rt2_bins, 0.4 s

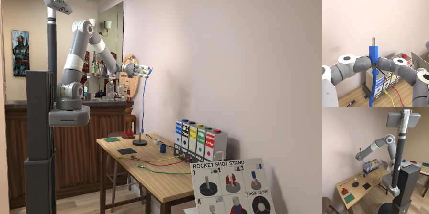R 571 291 598, 92 -37 -12, -37 -93 3, 8, tips 0 -19 159, 30 93 177, 0 12 160, -30 94 177. Base. Camera 245 -1502 622, 23 96 -15, 97 -22 5

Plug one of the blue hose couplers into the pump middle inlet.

0 128 128 128 128 128 128 255 128 128 128 128 128 128 128 128 128 128 128 128 128 128 128
